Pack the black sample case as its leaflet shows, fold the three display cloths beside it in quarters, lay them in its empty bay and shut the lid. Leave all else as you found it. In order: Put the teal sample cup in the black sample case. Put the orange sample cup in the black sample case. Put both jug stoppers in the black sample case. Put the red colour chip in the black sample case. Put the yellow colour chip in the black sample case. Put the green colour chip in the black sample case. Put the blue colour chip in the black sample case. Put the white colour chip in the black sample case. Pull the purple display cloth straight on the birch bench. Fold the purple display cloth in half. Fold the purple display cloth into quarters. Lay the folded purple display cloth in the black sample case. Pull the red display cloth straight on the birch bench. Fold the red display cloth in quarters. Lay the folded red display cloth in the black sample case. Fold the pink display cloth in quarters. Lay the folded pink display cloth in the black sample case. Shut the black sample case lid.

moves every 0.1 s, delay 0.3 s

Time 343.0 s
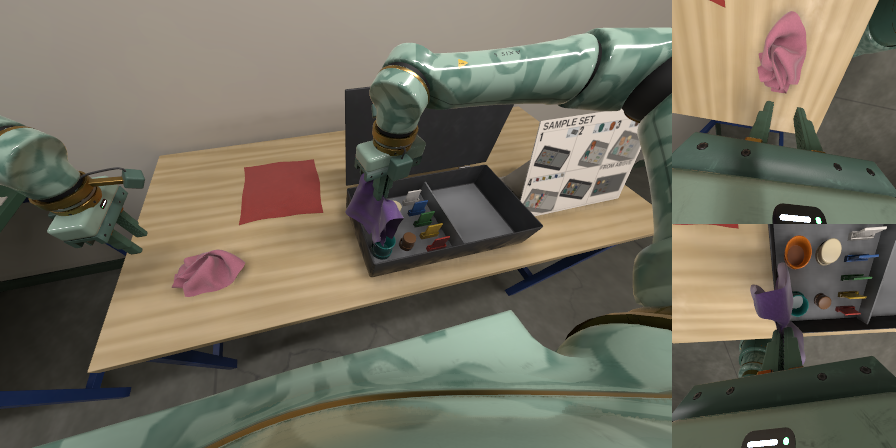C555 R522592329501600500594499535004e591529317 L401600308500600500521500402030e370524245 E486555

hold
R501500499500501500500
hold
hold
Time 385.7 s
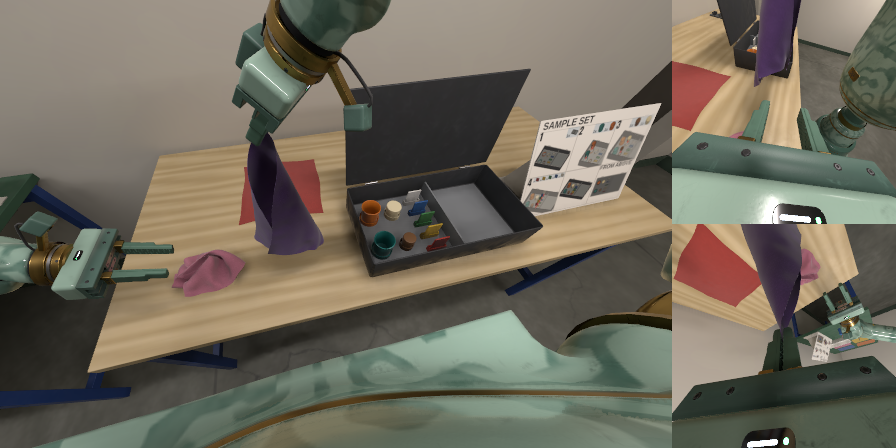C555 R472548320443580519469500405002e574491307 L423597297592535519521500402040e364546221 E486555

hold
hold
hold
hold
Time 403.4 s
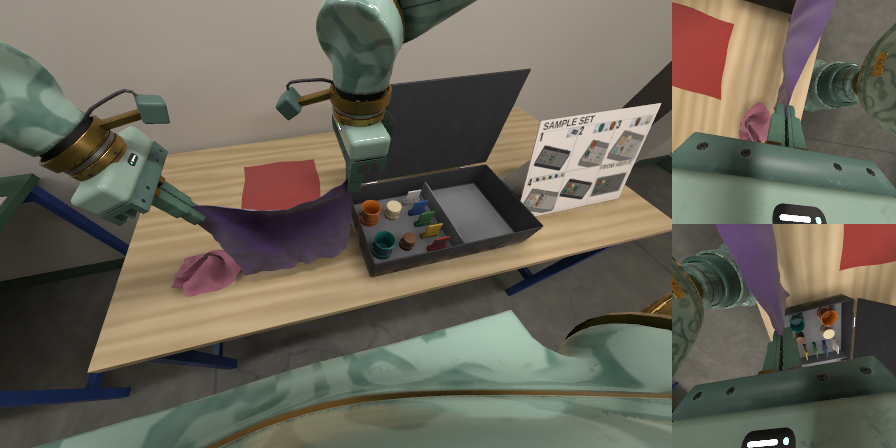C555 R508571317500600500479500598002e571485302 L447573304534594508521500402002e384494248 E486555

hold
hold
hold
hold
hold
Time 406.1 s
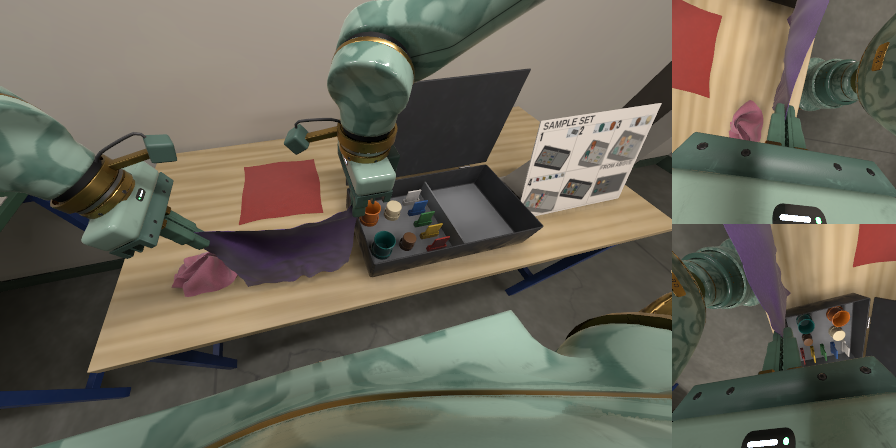C555 R511580308500600500479500598002e571486304 L448582295534594508521500402002e377505247 E486555

R500510505 L498510505e497512505
R499509510 L497509510e500508507
R497508514e501512510 L497508514e502505509
R496508517e502516512 L496508517
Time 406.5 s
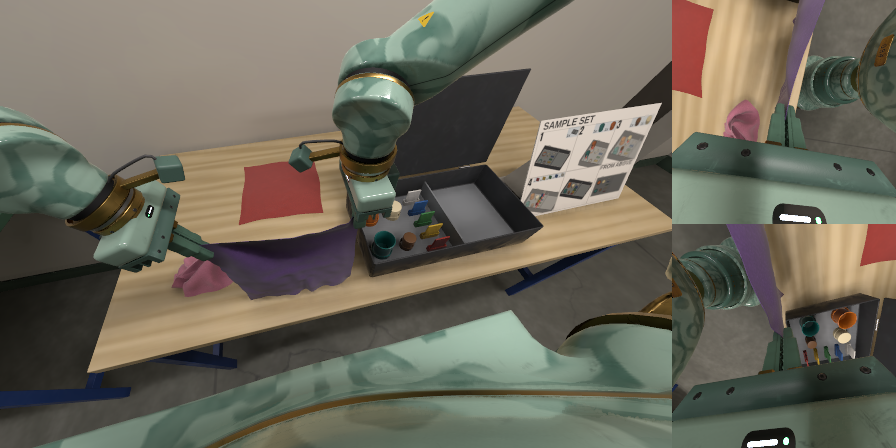C555 R511585308500600500479500598002e569487305 L448587295534594507521499402002e375511249 E486555

R496507518e501514510 L496507518
R497507518 L496507518
R496507518e500513509 L496507518
R496508517e501515510 L496508518
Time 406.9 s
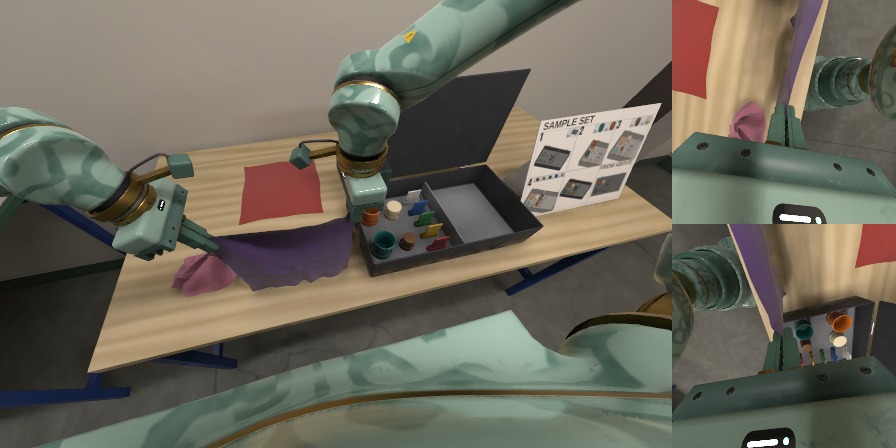C555 R509588315500600500479500598002e569493310 L446590301534594506521499402002e376513253 E486555

R497509517e499515509 L496509518
R497510517e497512507 L496509517
R496510516e495510506 L496510516
R496511516e494510506 L496511515
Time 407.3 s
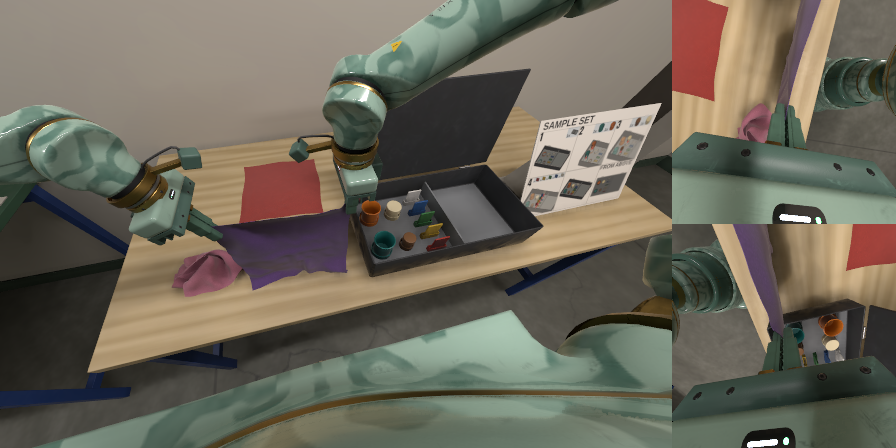C555 R508592323500600500479500598002e569499314 L444594310534594506520499402002e378515258 E486555

R497512515e497513507 L497512515501499501500
R497513515e500517508 L497512515
R497513515e499516507 L497513515
R497513515 L496512515
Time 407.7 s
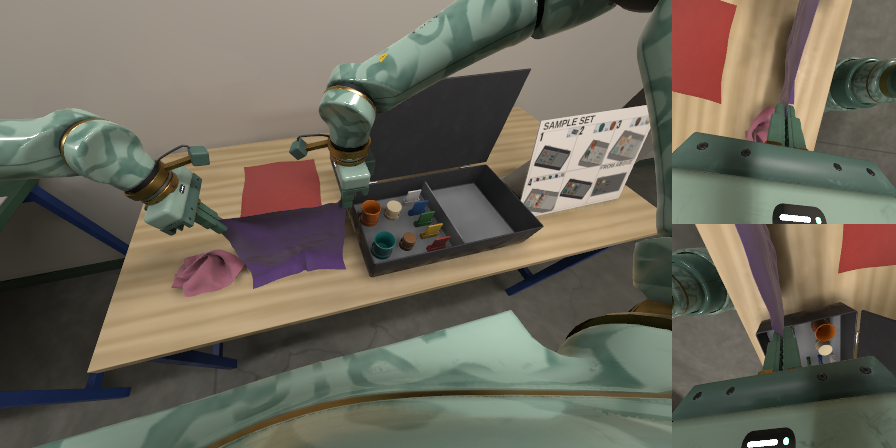C555 R506597330500600500479500598002e566505317 L443599317534594507521500402002e381518262 E486555

R497512514 L496512515
R497512514 L496513515
R497512515 L497513515
R497513515 L497512514
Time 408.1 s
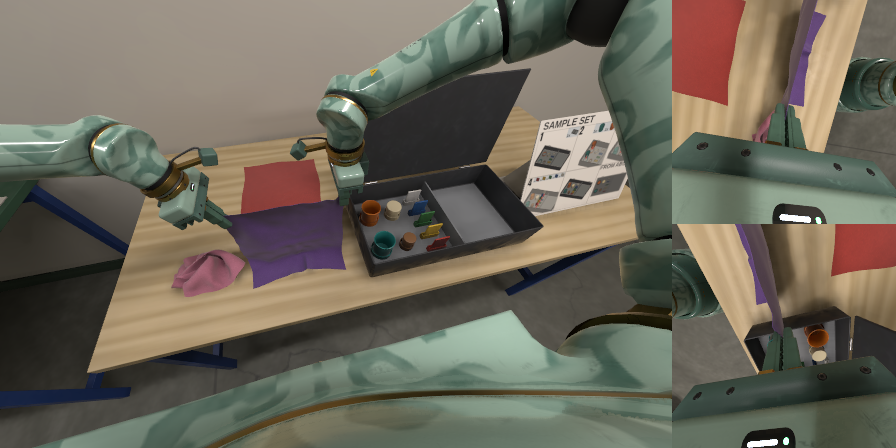C555 R505603337500600500479500598002e564511319 L441604323533594507521500402002e383522267 E486555

R497513514 L497512514
R497513514e496517505 L496513515
R497513515e498520505 L496513515e505507505
R497513515e496518504 L497512515e508510509
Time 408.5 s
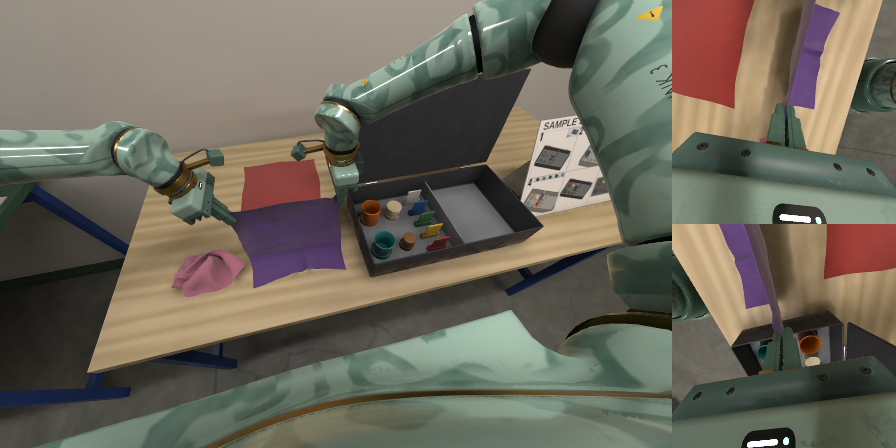C555 R504608343500600500479500598002e561516321 L440610330533594507521500402002e386527271 E486555

R497512515 L497512515
R497512514 L497513514
R497511513 L496512514
R497510512 L497510512
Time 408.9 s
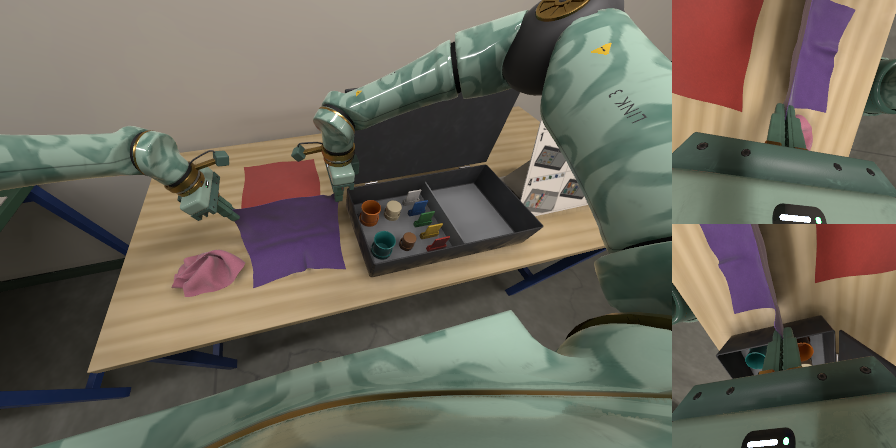C555 R502614350500600500479500598002e559524323 L439616336533594507521500402002e389532275 E486555

R498509510 L498508509
R498506508 L499506508
R499504505 L499504505
R499502503 L499502503
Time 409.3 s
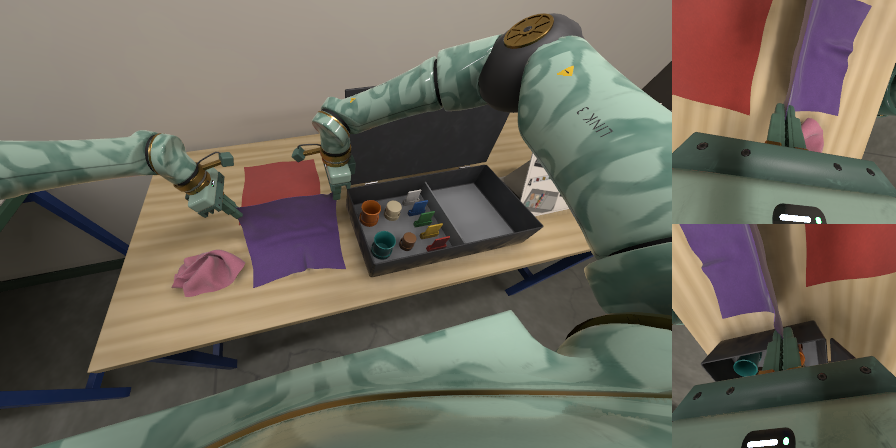C555 R501619355500600500479500598002e556529324 L437621342534594507521500402002e393537278 E486555

R500501501 L499501501
hold
hold
hold
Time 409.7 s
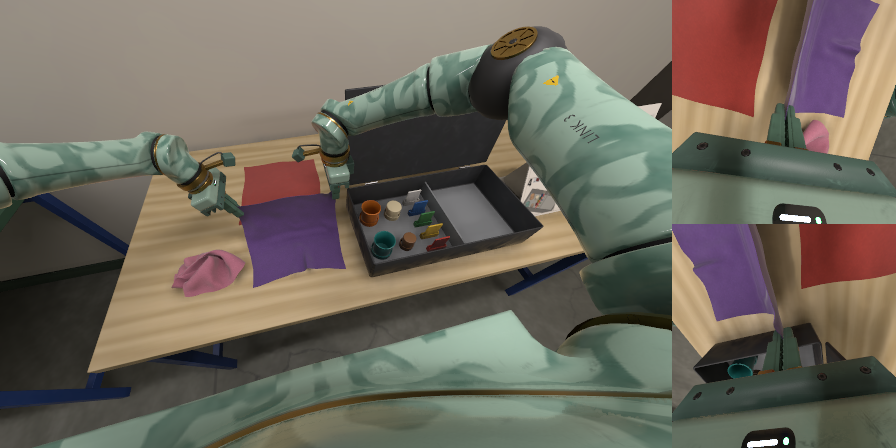C555 R501620357500600500479500598002e554531324 L437622344534594507521500402002e394538279 E486555

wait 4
R501499498 L501500498
R501500496501500500500 L501501497501501500500
R501501494 L501501494
R502501491502500501500 L502501491502500501500
R503502488503500501500 L503502488503500501500
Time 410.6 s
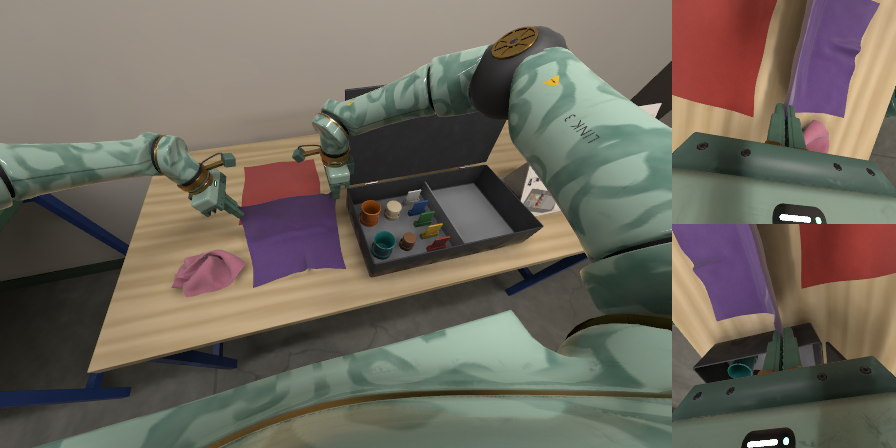C555 R501620357500600501480500598002e555531324 L437623343533594508521500402002e394538279 E486555

R504503486503500501500 L504503486504500501500
R504505484503499501500e511499500 L504505484504500501500
R503506483504499501500e513502500 L503506483504500500500
R503508483504500501500e511503500 L504508482504500500500
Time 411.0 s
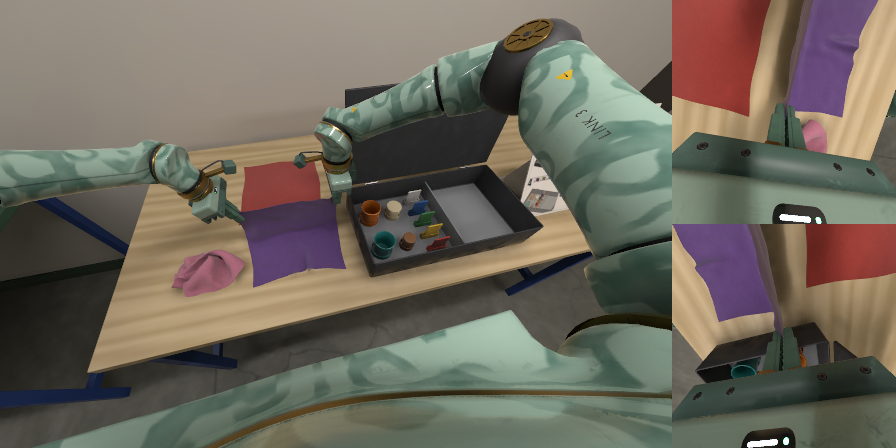C555 R502622352499600504479496598002e558529324 L438624339532594512521505402002e390537276 E486555

R504509483504500501500 L504508483504500501500
R504510483504500501500 L504509484503500501500e492505492
R503510484504500501500e506506500 L504510484503500501500e491508491
R503511484503500501500e508512501 L503511484504500501500e492509491
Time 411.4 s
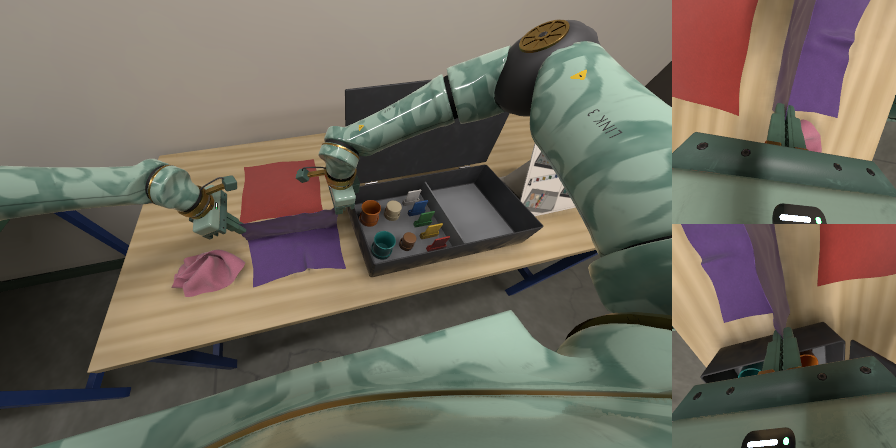C555 R503625345497599510479489597002e562530324 L440627331531593517521511403002e387536273 E486555

R504511485503500501500e506511500 L503511485504501500500e492511491
R504511485504500501500e503508500 L504511485504501500500e493511492
R503511486504500501500 L503512485504500501500
R503512487503500500500 L503512486503500501500
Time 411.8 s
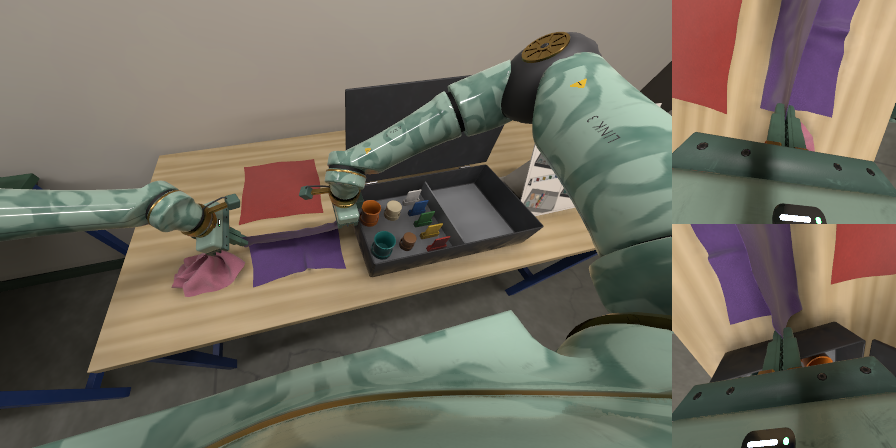C555 R505630338496599516479484596002e565533324 L441632325530593522520516403002e383540269 E486555

R503512487503500500500 L503512487503500500500
R503513488503500501500 L503512489503500500500
R502513488503500501500 L503512489503500501500
R502512489 L502512489
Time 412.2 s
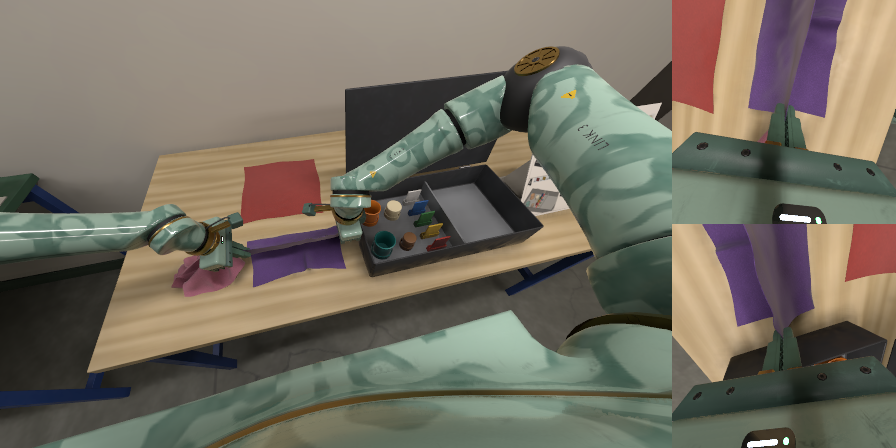C555 R506635333495598521479479595002e565536324 L442637319530592527520522404002e381543266 E486555

R502511490502500500500 L502512490502500501500
R502511491502500501500 L502512491502500500500
R502511492502500501500 L502511492502500500500
R502510493 L501509493
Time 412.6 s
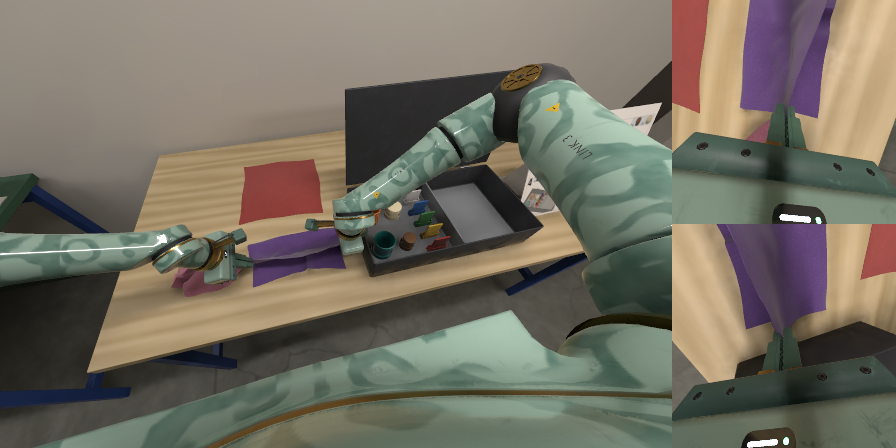C555 R507640328495597524479475595002e564541324 L443643315528591530520525405002e380549264 E486555

R501508494501500500500 L501508494501500500500
R501506496 L501507495501500500500
R501505497501500500500 L501505497
R501503498 L500503498
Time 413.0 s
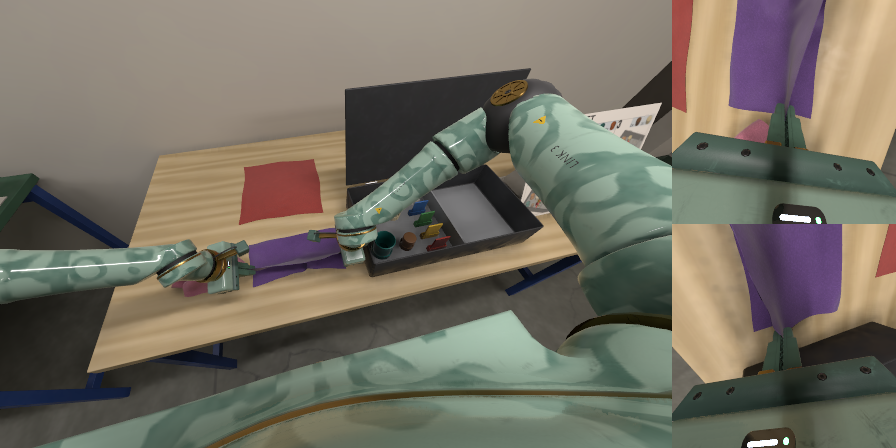C555 R507645325494596526480473594002e564544324 L444647312529590532520527406002e380553262 E486555

R501502499 L500501499
L500500499
hold
hold
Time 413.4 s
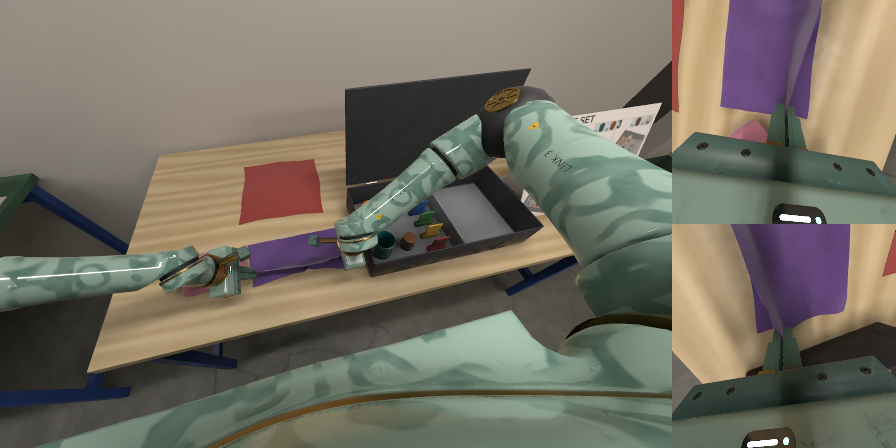C555 R508646324494596527480473594002e563546324 L444649311528590532520527406002e380555262 E486555

L500500500
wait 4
R500500499500500500524 L500499500500500501524
hold
L500500500500500500500
R500499500
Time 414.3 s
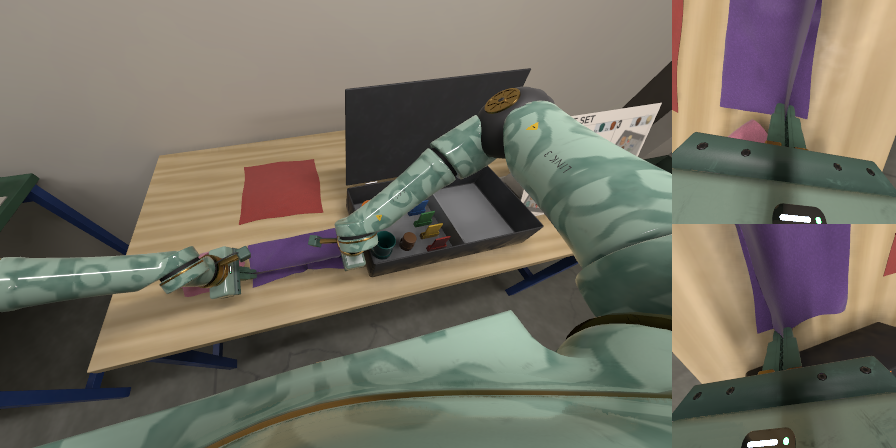C555 R508647324494596527480473594002e563546324 L444649311528590532520527406003e380555262 E486555

R499499500499500500500 L500499499
L500498499499499500500
R501497499498500499500 L499497499498499500500
R502495499498500499500 L497496499498500500500
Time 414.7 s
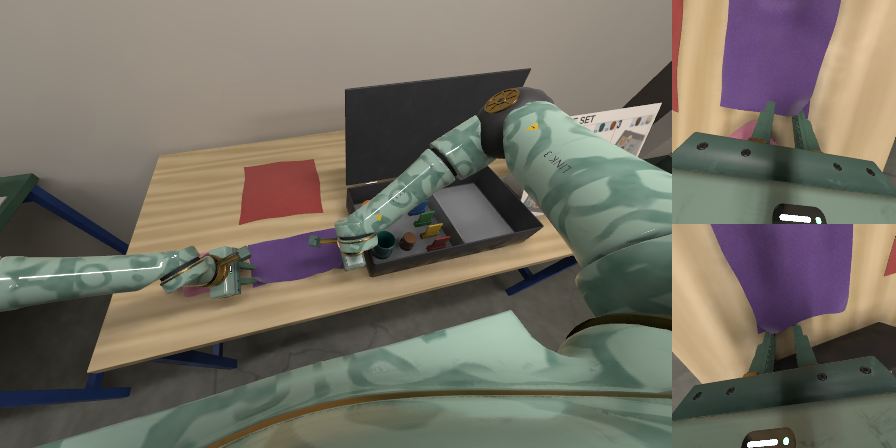C555 R508647324494596526480473594026e563546324 L444649311528590532520527406026e380555262 E486555

R502493499497500500500 L496495498497500499500
R503492499496500500500 L495493497496500499500
R505491500496500499500 L493491497496500499500
R505490500496500499500 L493490496496500499500e495492495
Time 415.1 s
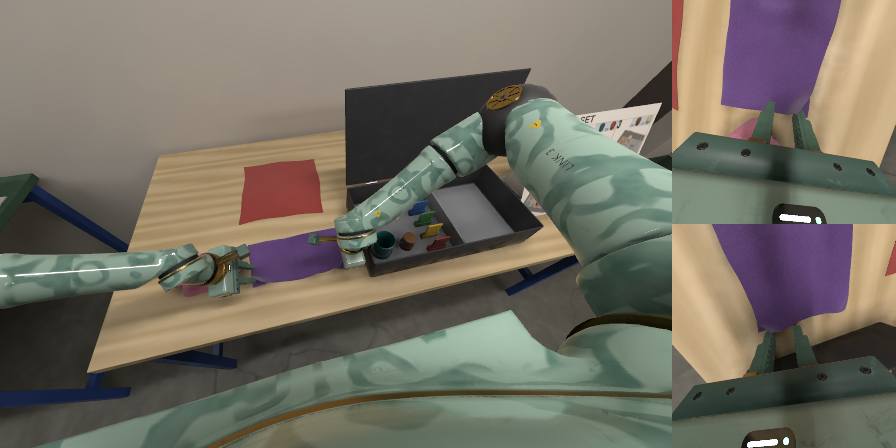C555 R508645324495597524479476595026e564544324 L443648311528591530520525405026e380552262 E486555

R505488500496500499500 L494487496495500499500e495492494
R506486499495500498500e509491499 L495483497495500499500e495491495
R506482499494500498500e512493499 L496479498494500499500e495489495
R505481499493501498500e512491499 L498477498493500499500e496488496
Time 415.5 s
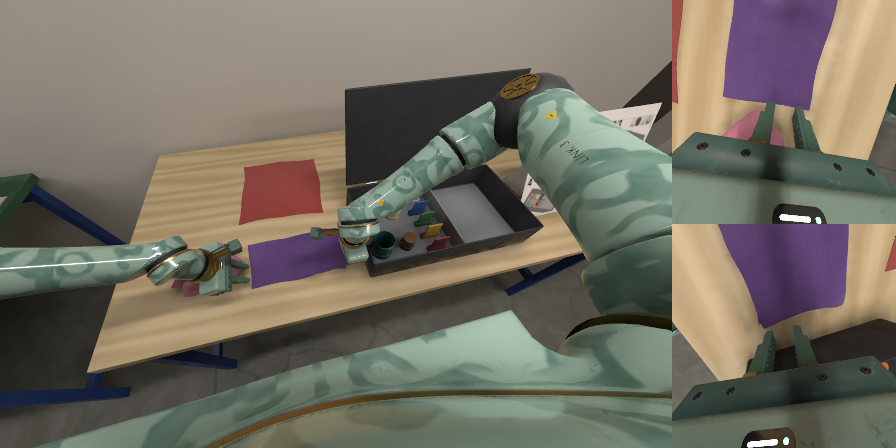C555 R510641324496598518479482596026e567540324 L440644309529592524521518404026e378548261 E486555

R502487499495500499500 L499484498495500499500
hold
hold
R500499500
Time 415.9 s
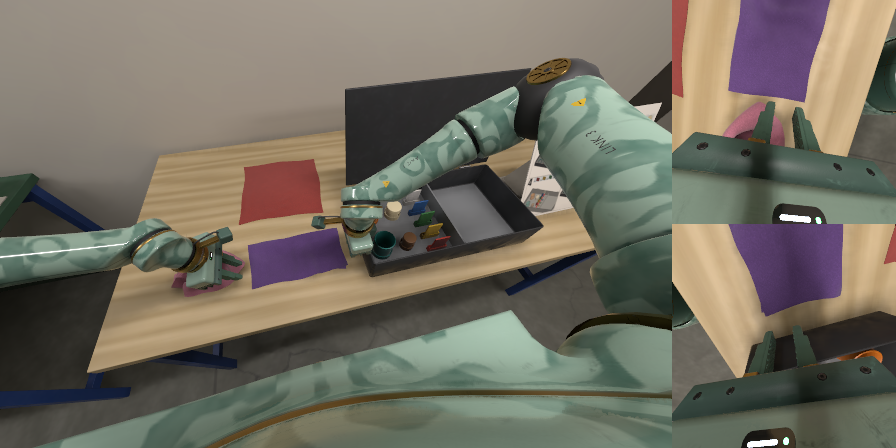C555 R512634324498600509479491597026e571537323 L439635308531594516521510403026e376544259 E486555

R501499500
hold
R501494499498500500534 L501494499498501500532
R503484499495501500500 L502483499495503499500
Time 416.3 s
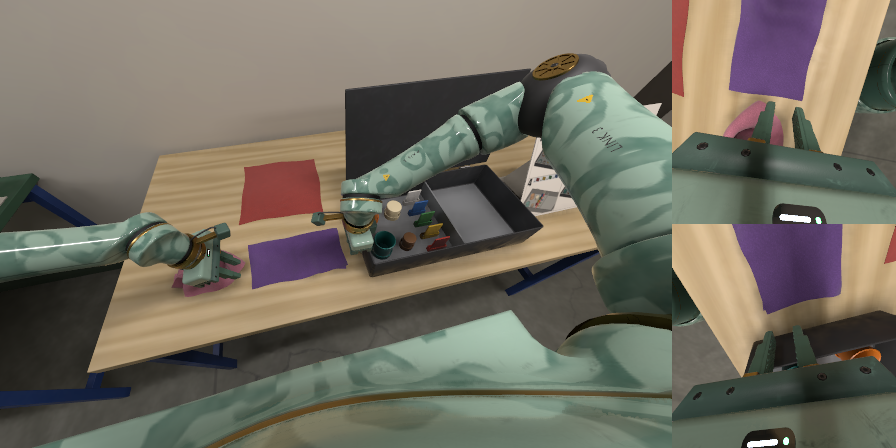C555 R512634324498600508479492597026e571537323 L439635308531594515521509403026e376544259 E486555

R504479499493501501500 L504478500494506499500
R504479499494500504500 L508483500495509501500
R504482499496500507500 L511490502497513503500
R504485499497500508500 L513494503500515504500
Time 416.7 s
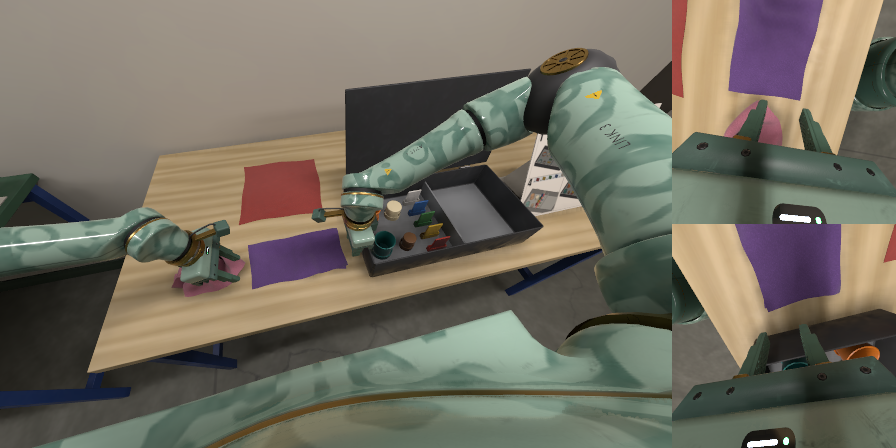C555 R513629324498600504479496598060e575534323 L439630308532594510518504402058e376541260 E486555

R503486498497500509500 L514497503501517505500
R503486498497500509500 L514498503501517505500
R503486498498500509500 L514498503501517505500
R503486499498500510500 L514497503501517505500
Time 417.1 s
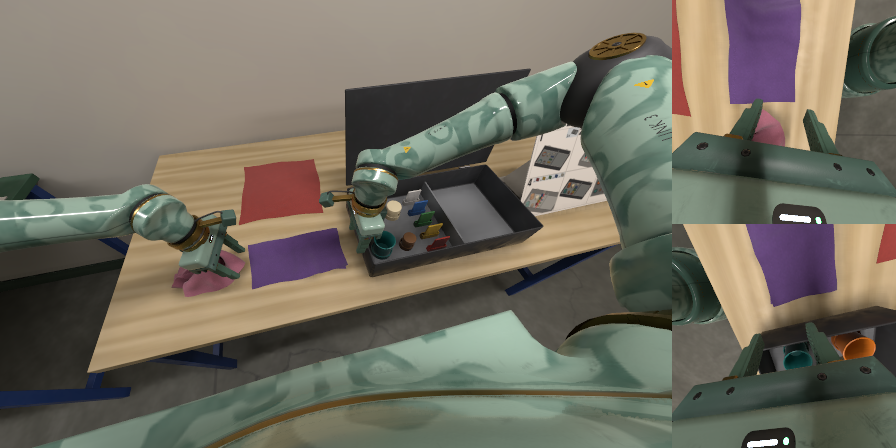C555 R514622323488599497479500598060e585532320 L444626309529596501498502400058e382538267 E486555

R504486498498500510500 L514497503501517505500
R504486498498500509500 L514498503501517504500
R503486498498500509500 L514498504501517504500
R503486499497500510500 L513498504501517504500
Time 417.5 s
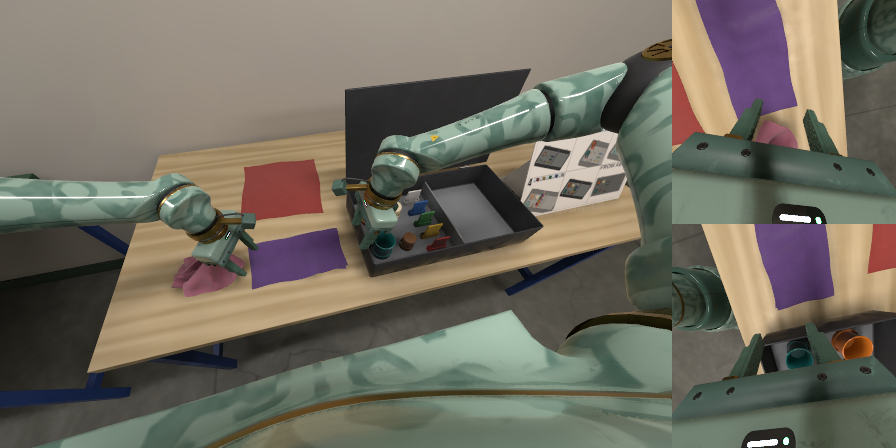C555 R516616323474596494479500598060e596532315 L450625310521598496472502404058e389535275 E486555

R503486498497500511500 L513499504501517504500
R504486498498500511500 L514501504502517503500
R503486499498500511500 L514503505503518503500
R503487498497500511500 L513504505503518502500
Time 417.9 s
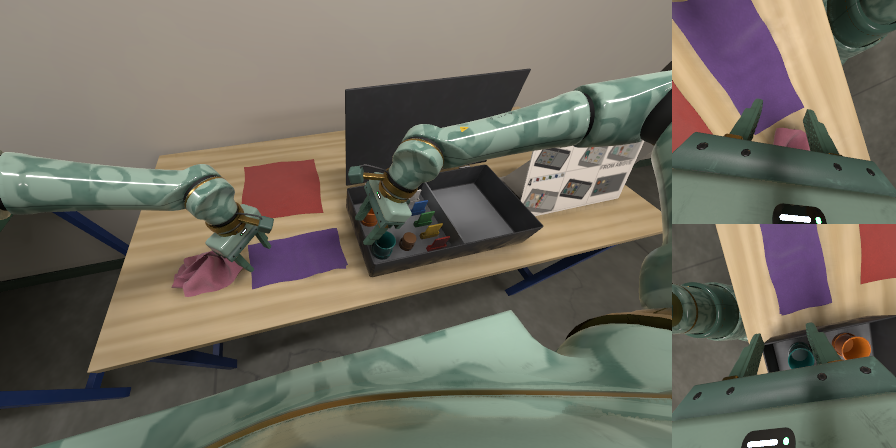C555 R517610322460591491479500598060e605533309 L456625312514599493449501414058e398533282 E486555

R503487498497500511500 L512504505502517502500
R504487498497500511500 L512505505503517502500
R504486498497500512500 L513505505503517502500
R504486499497500512500 L513504505503517502500
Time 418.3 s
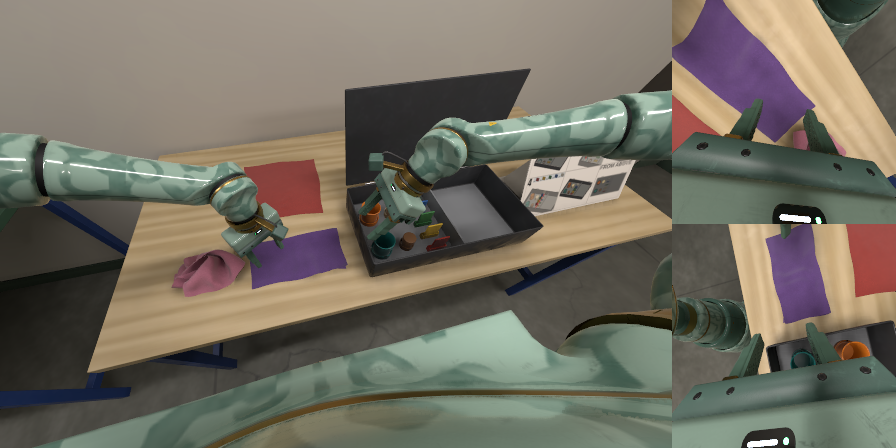C555 R519604322446583488479500598060e613536303 L462626314508599493428501431058e405533287 E486555

R504486499498500512500 L513504505503517501500
R503486499498500512500 L513504505503518501500
R503487498497500511500 L513504505502517502500
R503489498497500509500 L511503505502514502500
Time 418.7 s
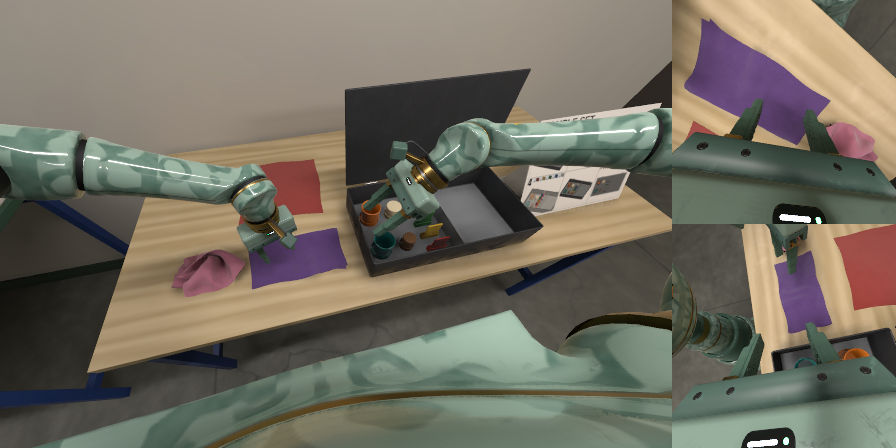C555 R520598321432572485479500598060e620539296 L467628317503600496412501452058e413534290 E486555

R503491498498500507500 L509503503502511501500
R501493499499500505500 L505502502502508500500
R501496499499500503500 L503501501501504500500
hold
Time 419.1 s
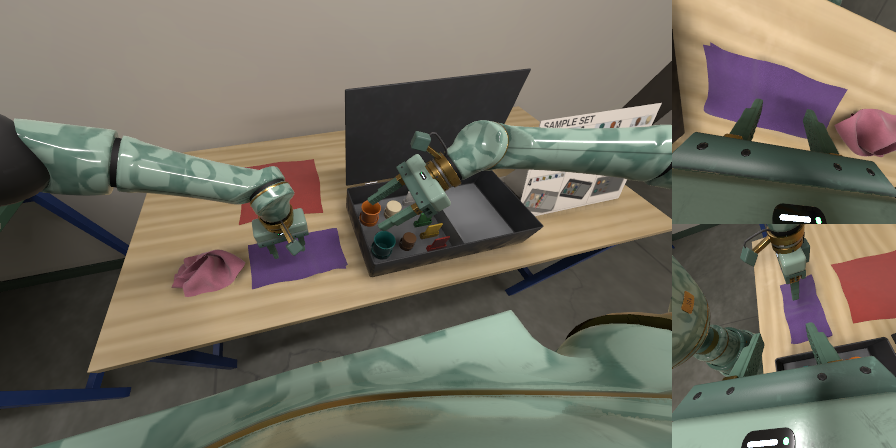C555 R522593321422561483479500598060e623541291 L473630319501600498404500474058e419534292 E486555

hold
hold
hold
hold
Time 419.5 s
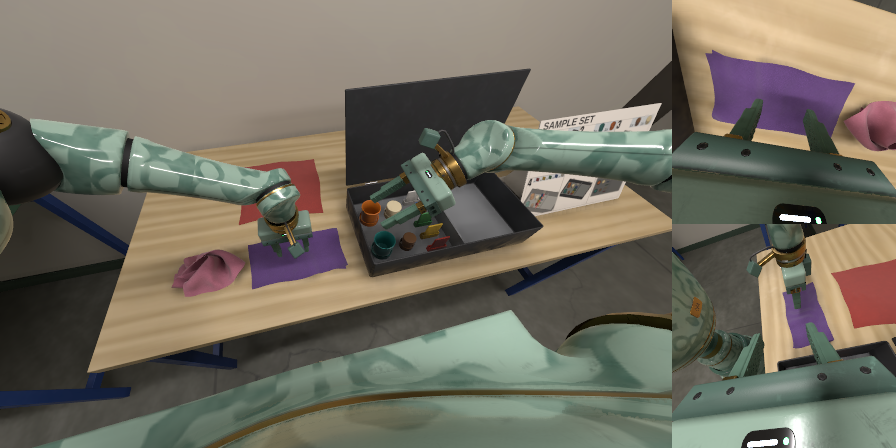C555 R522591320420558483479500598060e624541291 L474631319500600499402500479058e420535293 E486555

L500502500500500500503
L500505500
L500510501
L501515501501501500500
L501519501
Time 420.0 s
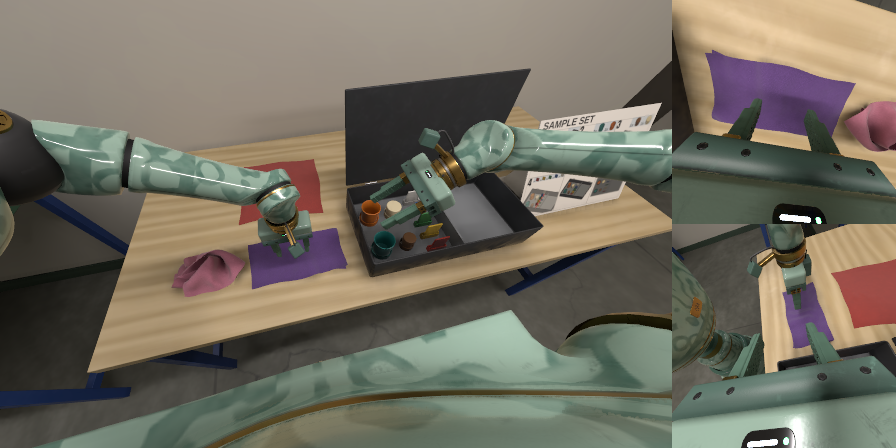C555 R522591321420558483479501598060e624541291 L474632319500600499402500479061e420535293 E486555

L501519502
L501519502
L501518501
L500515500
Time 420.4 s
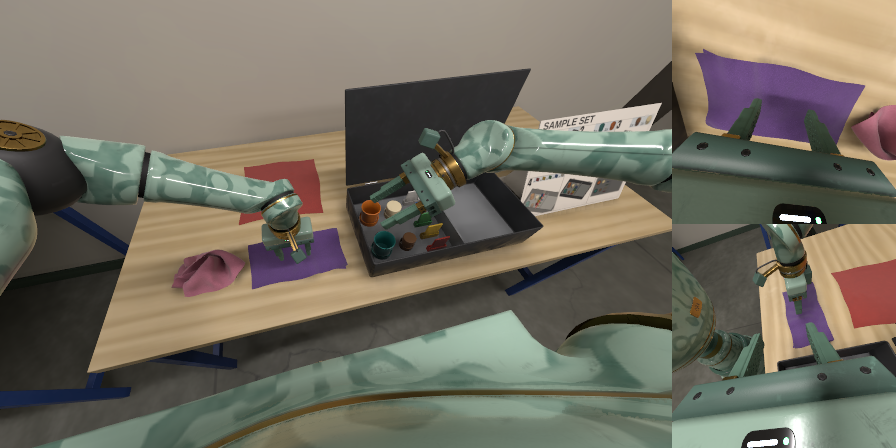C555 R522591321420558483479500598060e624541291 L474640320500600500402500480061e422541293 E486555

L500513499
L500512500
L500510499
L500507500
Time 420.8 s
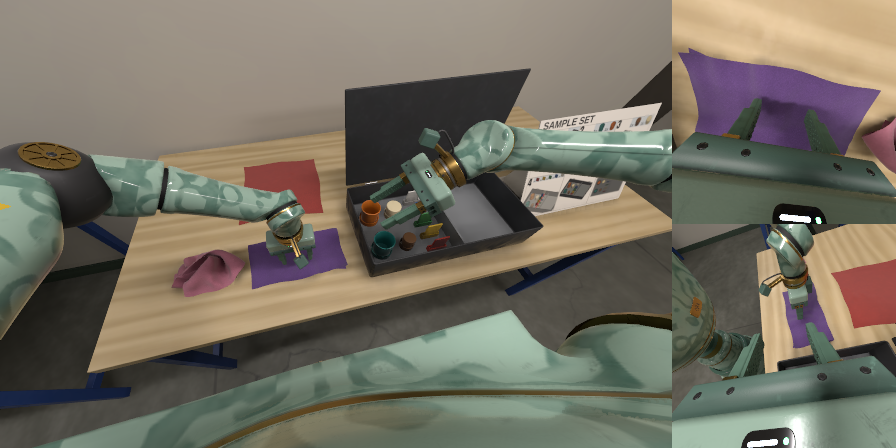C555 R522591321420558483479500598060e624541291 L474647320500600500402500480061e424546293 E486555

L500504500
hold
L500500500
hold
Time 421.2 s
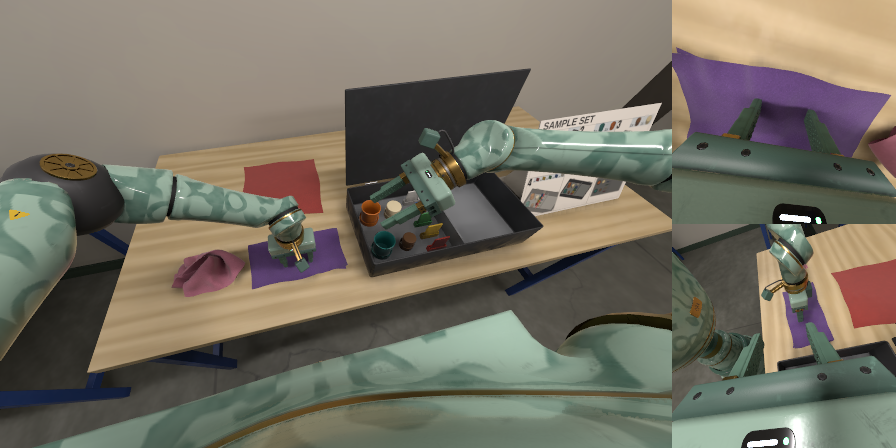C555 R522591321420558483479500598060e624541291 L475650320500600500402500480061e425549293 E486555

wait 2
L500501499
L500502499
L500503500
L500502500
L500502500
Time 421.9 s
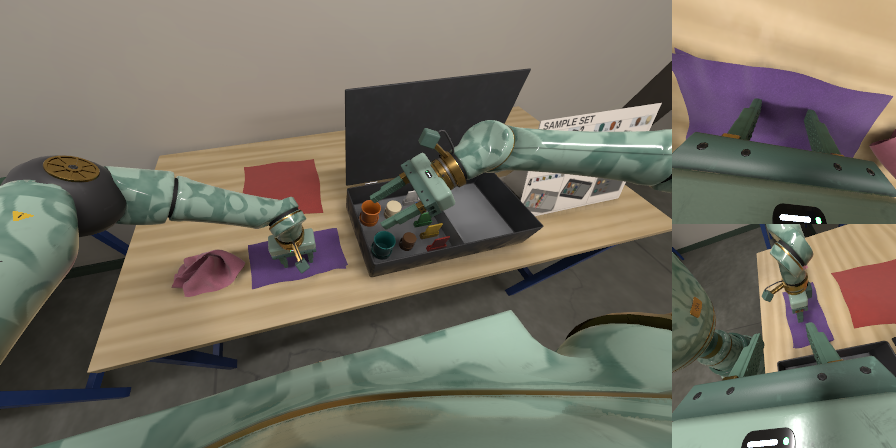C555 R522591321420558483479500598060e624541291 L475651320500600500402500479061e425550293 E486555

L500503499500500501497
L500503499
L499503499500500500500
L499503499
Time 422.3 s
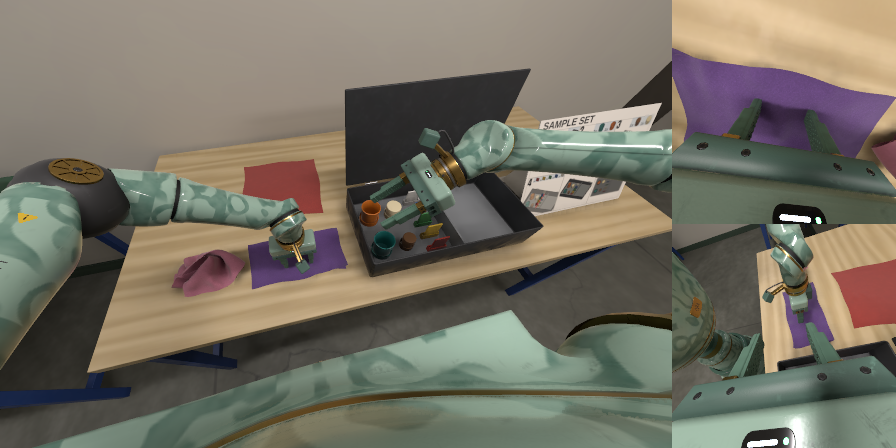C555 R522591321420558483479500598060e624541291 L475652321500600500402500479060e426550293 E486555

hold
hold
L499503499500500500490
L499503499500500500490
L499503499500500500490
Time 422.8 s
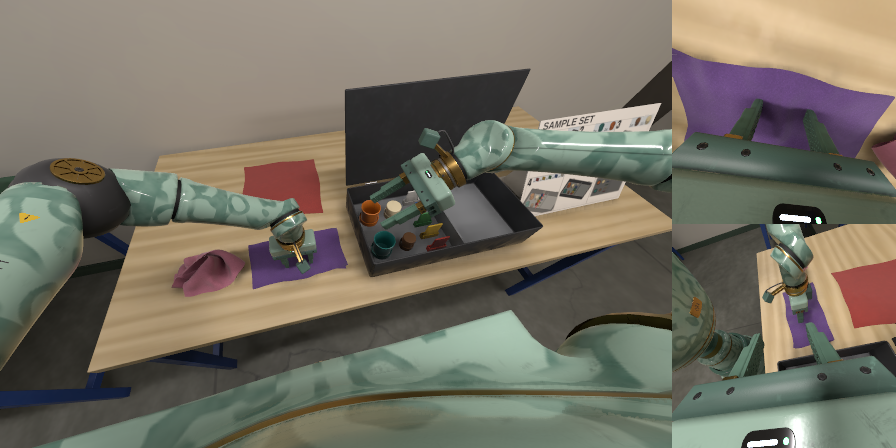C555 R522592321420558483479500598060e624541291 L475652321500600500402500479058e426550293 E486555

L499503500500500500490
L499502500500500500490
L500502499500500500490
L500503499500500500490
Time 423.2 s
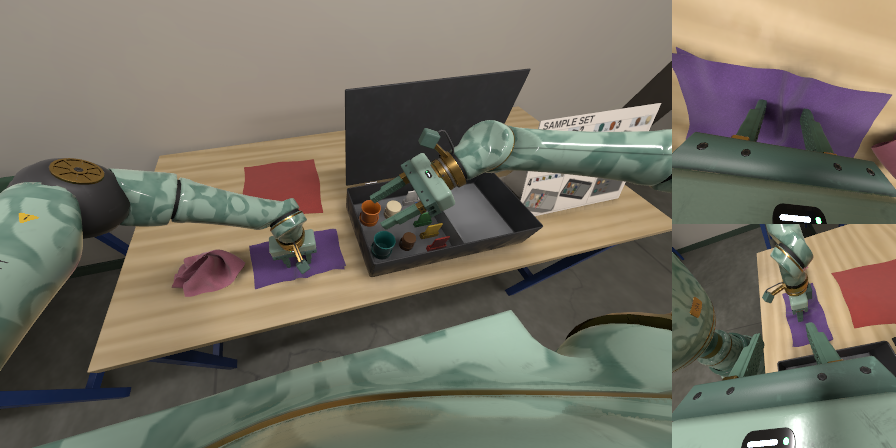C555 R522591321420558483479500598060e624541291 L475652321500600500402500479039e426550293 E486555

L500503499500500500490
L499503499500500500490
L499502499500500500490
L499503499500500500491
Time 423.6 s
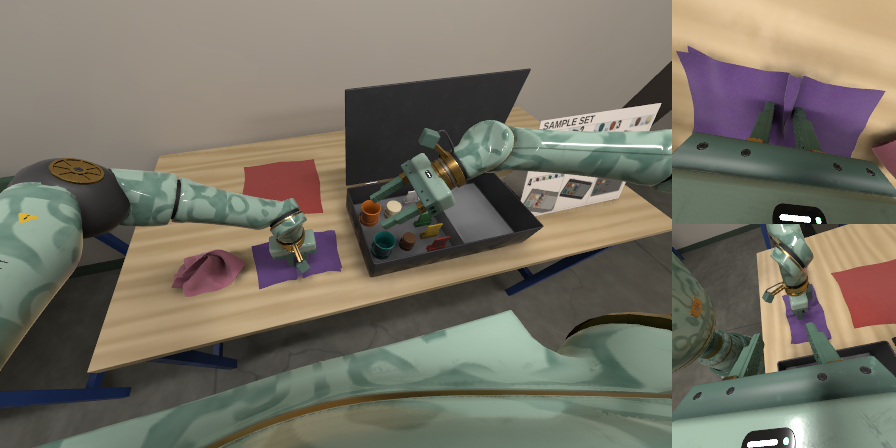C555 R522591321420558483479500598060e624541291 L475652321500600500402500479019e426550293 E486555

L500503499500500500495
L500502499500500500495
hold
L500503500
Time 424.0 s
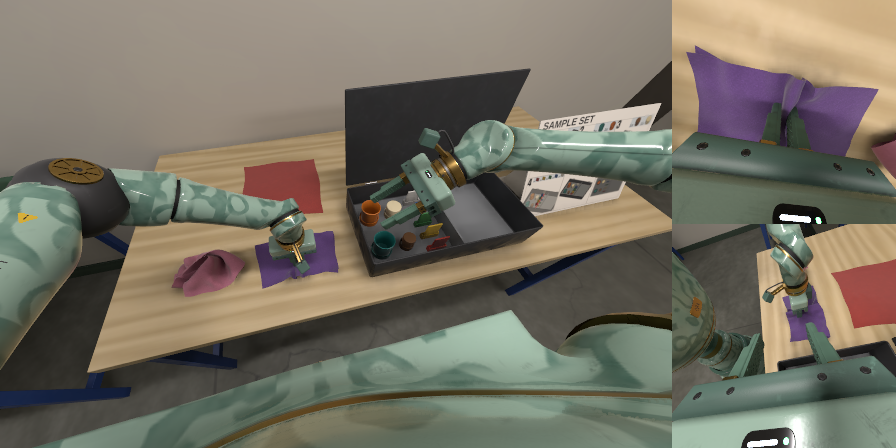C555 R522591321420558483479500598060e624541291 L475652321500600500402500479009e426550293 E486555

hold
hold
hold
hold
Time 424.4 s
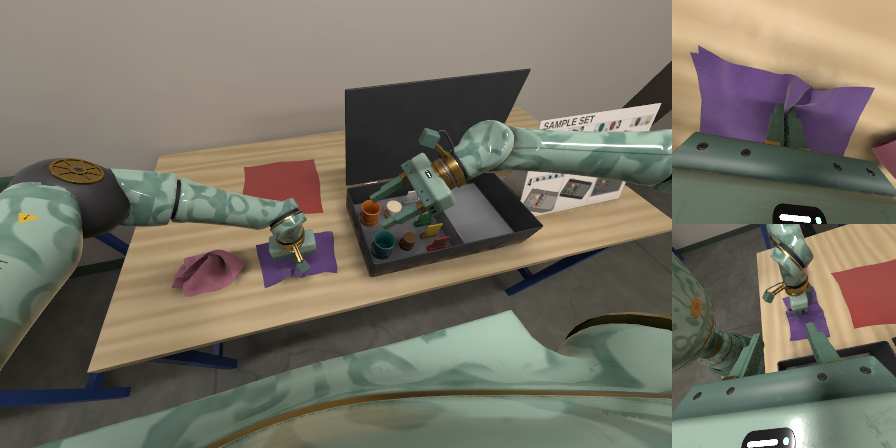C555 R522591321420558483479500598060e624541291 L475652321500600500402500479003e426550293 E486555

L500502499
hold
hold
L500503499
hold
hold
hold
hold
hold
L500502499
hold
hold
L500503499
hold
hold
hold
hold
hold
L500502499
hold
hold
L500503499
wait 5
L500502499
hold
hold
L500503499
hold
hold
